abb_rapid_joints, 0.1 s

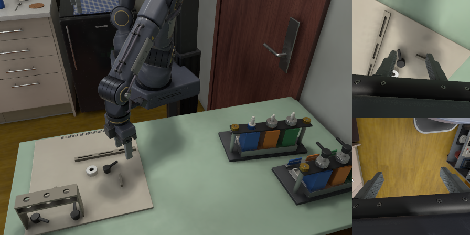R joints 20 -22 18 115 -13 85 -2, 251 -279 305, 0 0 -100, 0 100 0, 110. L joints 55 17 13 101 -25 51 -20, 329 506 97, -1 0 -100, -15 99 0, 56. Torso joints 533. Base. Camera 510 1196 775, -37 -69 -62, -88 47 1
T_ROB_R: MoveAbsJ [20.3,-22.3,18.1,114.8,-13.2,85.4,-2.4], vmax, fine, tool0;
T_ROB_R: g_MoveTo 110.0;
T_ROB_L: MoveAbsJ [54.6,17.5,13.2,101.0,-24.6,50.9,-19.7], vmax, fine, tool0;
T_ROB_L: g_MoveTo 56.1;
Set_torso [533.0];
Set_base [0.0,0.0,0.0];

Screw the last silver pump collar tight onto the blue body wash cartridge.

T_ROB_L: MoveAbsJ [46.9,23.8,12.3,95.7,-27.6,52.1,-7.8], vmax, fine, tool0;
